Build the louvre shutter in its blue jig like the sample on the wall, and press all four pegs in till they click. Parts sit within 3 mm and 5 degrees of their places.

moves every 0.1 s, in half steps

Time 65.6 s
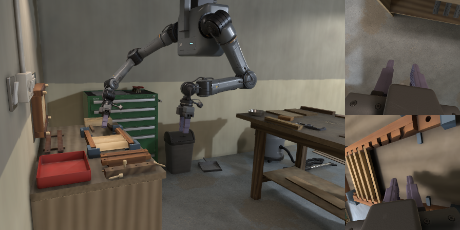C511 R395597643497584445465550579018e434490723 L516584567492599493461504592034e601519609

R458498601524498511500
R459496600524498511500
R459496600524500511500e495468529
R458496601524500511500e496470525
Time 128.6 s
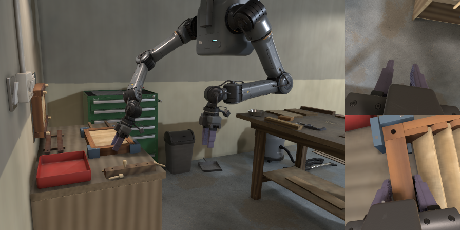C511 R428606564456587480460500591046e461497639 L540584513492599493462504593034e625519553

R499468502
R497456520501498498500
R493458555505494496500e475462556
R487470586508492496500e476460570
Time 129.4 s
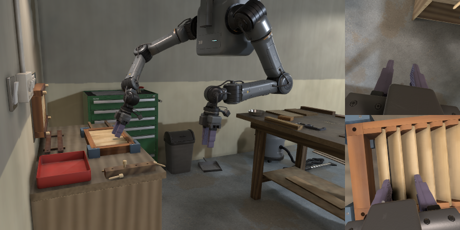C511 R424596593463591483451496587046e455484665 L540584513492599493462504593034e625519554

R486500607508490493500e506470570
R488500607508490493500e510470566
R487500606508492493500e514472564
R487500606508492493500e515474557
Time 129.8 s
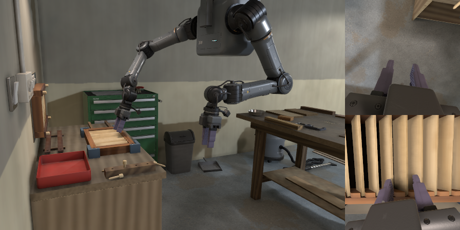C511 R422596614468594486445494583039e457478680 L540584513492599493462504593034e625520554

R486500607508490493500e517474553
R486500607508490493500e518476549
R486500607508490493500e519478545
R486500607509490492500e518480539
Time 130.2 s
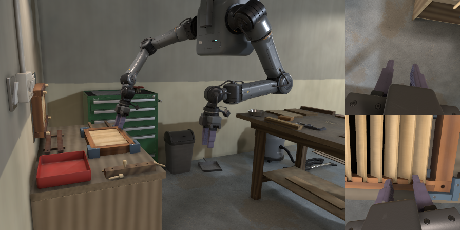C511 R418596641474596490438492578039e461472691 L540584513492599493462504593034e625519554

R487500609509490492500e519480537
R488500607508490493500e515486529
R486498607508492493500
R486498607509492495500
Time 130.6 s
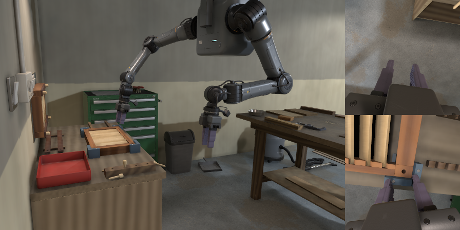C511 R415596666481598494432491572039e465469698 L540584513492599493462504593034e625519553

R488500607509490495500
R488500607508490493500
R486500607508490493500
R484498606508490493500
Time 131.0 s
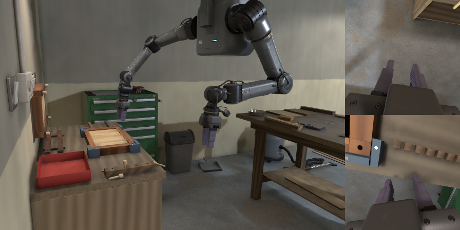C511 R412596690486599499426490566039e468468702 L540584513492599493462504593034e625519553

R486498607508492493500
R488500601508492493500
R489500590509492495500
R491500571507494498500
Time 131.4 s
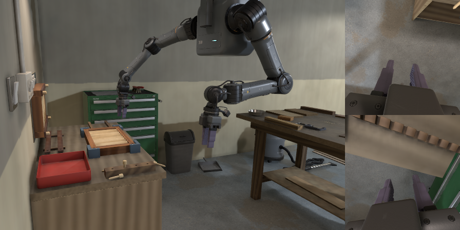C511 R409595712491599504421490560039e467471700 L540584513492599493462504593034e625519553

R493500548504496498500
R496500528
R497500510501498498500
hold
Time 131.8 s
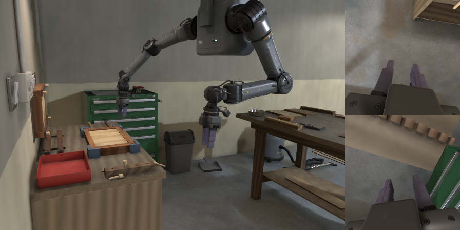C511 R408595720492600506419490558039e467473698 L540584513492599493462504593034e625519553

hold
hold
B499499502
B497495509
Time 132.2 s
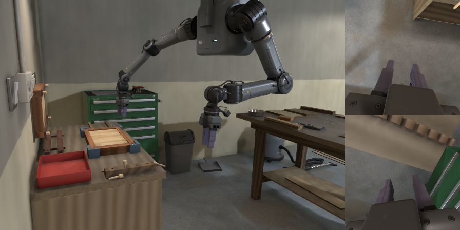C511 R408595719492600506419490558039e467473698 L540584513492599492462504592034e625519554

B494490518
B491484528
B489479537
B486474545
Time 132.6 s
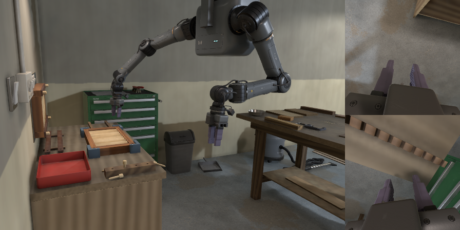C511 R397595712491600505414490550039e459473697 L549584520492599492453504588034e629519566

B484470552
B482466559
B481462565
B479459570
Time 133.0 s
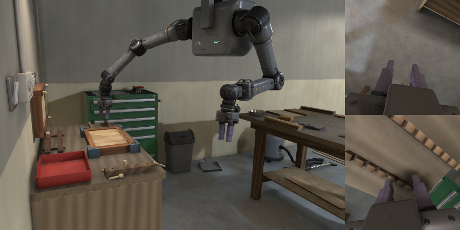C511 R381596698491600504407490535039e443473693 L562584533494599491440504580034e634519595

B478458574
B478456577
R501500498 B478455578
B477454578
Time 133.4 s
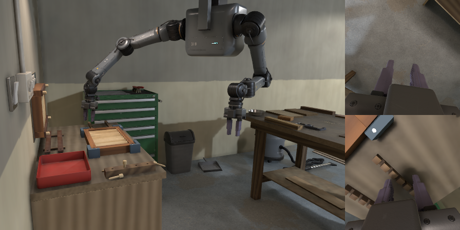C511 R360595671490600501401490509039e423473684 L578584560496599489421504561034e632519634

B477455578
B478456576
B479458573
B480461568
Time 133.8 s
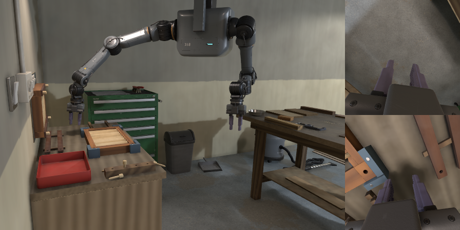C511 R348595643490600499402490486039e406473670 L586584586499599489409504540034e621519671

B481464563
B483467557
B485471551
B487476543
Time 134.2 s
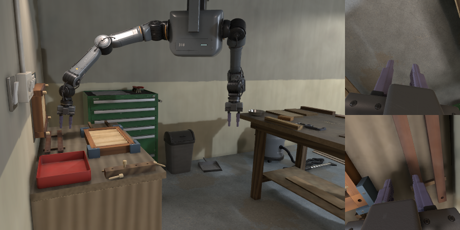C511 R343595621491600497405490469039e396473657 L587584605501599489403504524034e607519696

B489481534
B492486525
B495491516
hold
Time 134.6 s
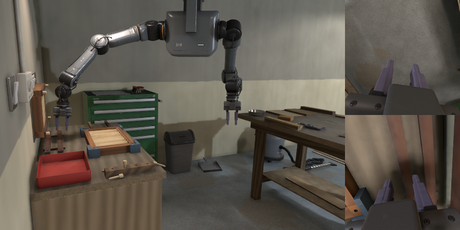C511 R342595612491600496408490463039e392473650 L587584613502599489402504517034e599519707

hold
hold
hold
hold
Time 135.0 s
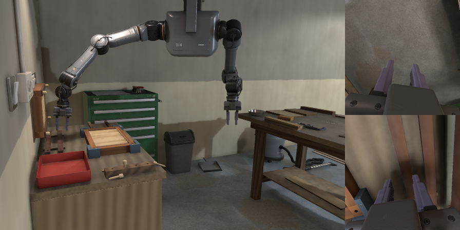C511 R343595612491600496408490463039e392473650 L587584613502599489402504518034e599519707

R499514484500498500500
R499530469500496500500
R500540464500496500500
R498546470500496500500
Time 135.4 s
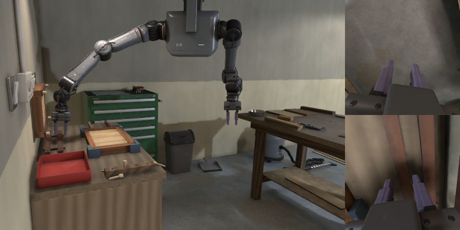C511 R342601607491600496409490461039e398482643 L588584613502599489402504518034e599519707

R499544479e572592469
R500536490499500502500e557578498
R500520497499498502500e533550513
R500508500
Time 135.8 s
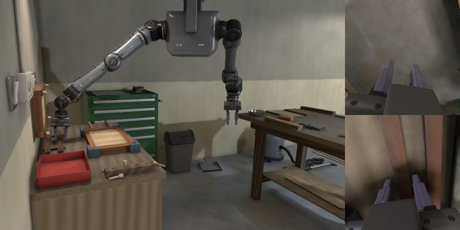C511 R343609604491600496409490459039e411499641 L588584613502599489402504518034e599519707

hold
R498500499500500500461
hold
hold
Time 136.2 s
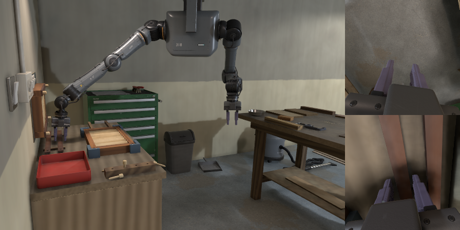C511 R343609604491600496409490459039e411500641 L587584613502599489402504518034e599519707

R498500499
hold
hold
hold
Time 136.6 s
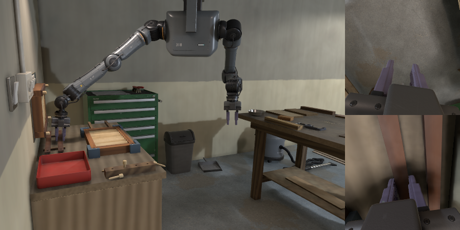C511 R342609604491600496409490459025e411500641 L587584613502599489402504518034e599519707

R494492498499502502500
R496478499e497482478
R500470500500500500500e494472472
R511470506e477460487
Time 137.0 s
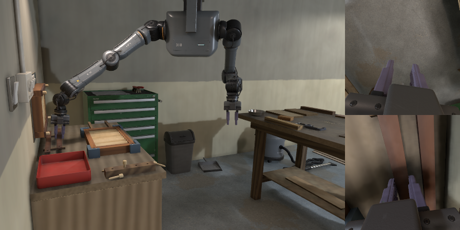C511 R342604604490599495409489460025e410497638 L587584613502599489402504518034e599519707

R514470505e456448512
R514466501e442444536
R512464497501500498500e446450544
R511466496e460460540
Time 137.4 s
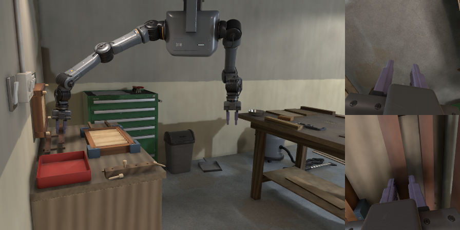C511 R345597604490599496409490459025e399485645 L587584613502599489402504518034e599519707

R525472494e466468542
R556480490
R583488488
R595496485
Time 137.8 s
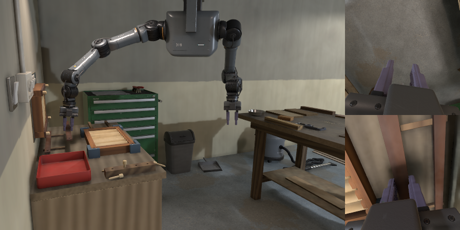C511 R358593601490599496409489460025e392478655 L587584613502599489402504518034e599519707

R599500483
R599504483
R592508485
R580514488
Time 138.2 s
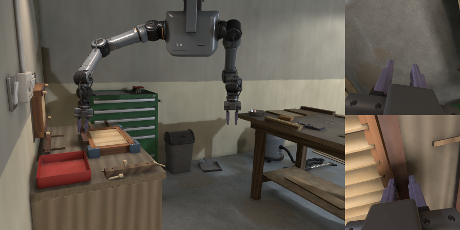C511 R379594598491599496409490460025e391478658 L587584613502599489402504518034e599519707

R563518490
R540520493
R521516496
R508508499
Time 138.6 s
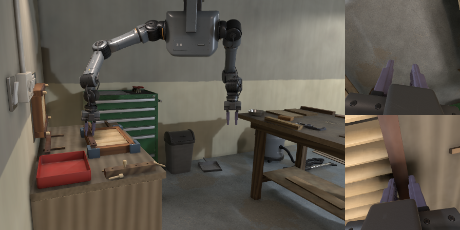C511 R387598597491599496409490460025e393481656 L588584613502599489402504518034e599519707

hold
hold
R500500497499498502500
R500502497
R498508499499500502500
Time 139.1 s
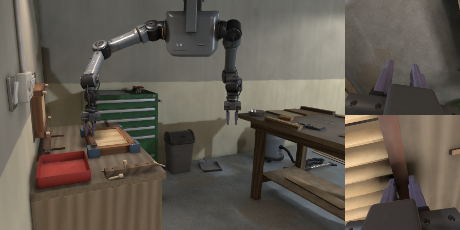C511 R387598596490599495409489459025e393481656 L587584613502599489402504518034e599519707

R498514499
R500514500
R502510501
R499506502
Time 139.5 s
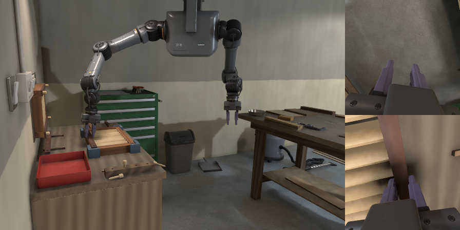C511 R387601596490599495409489459025e394483656 L588584613502599489402504518034e599519707

hold
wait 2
R500500500500500500510
R500500500500500500509
hold
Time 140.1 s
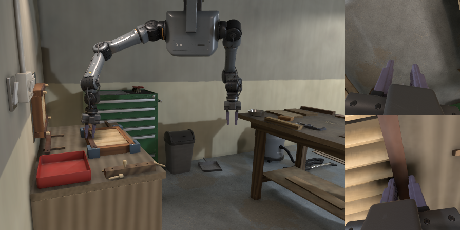C511 R387601596490599495409489459029e394483656 L587584613502599489402504518034e599519707

hold
R500488500
R498468499
R484446488497498508500
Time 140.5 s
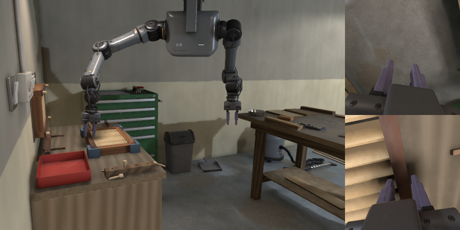C511 R387598596490599495409488459034e393481657 L588584613502599489402504518034e599519707

R459432471491496518500
R442428458486494525500
R433430453484494528500
R434434452484494528466
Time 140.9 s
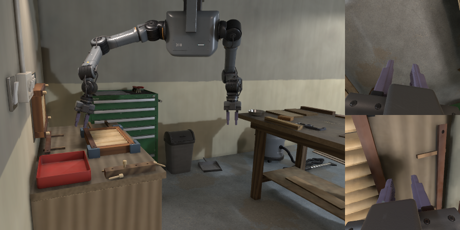C511 R375583588473595485415469458034e389474660 L587584613502599489402504518034e599519707

R440440457486494525500
R453452466490494520500
R467470477492496514500
R481484488495498509500
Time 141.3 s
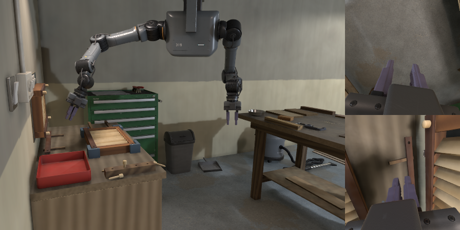C511 R364572580460588476422453458003e388471662 L587584613502599489402504518034e599519707

hold
hold
hold
R500500500
B500500499
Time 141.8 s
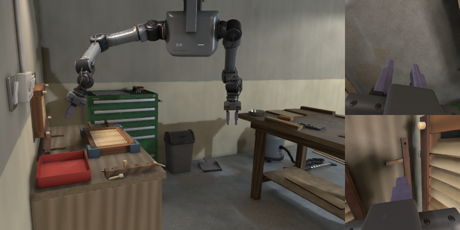C511 R364571580458587475424451458000e388471662 L587584613502599489402504518034e599519707

B500500489
B500500472
B500500456
B500500450
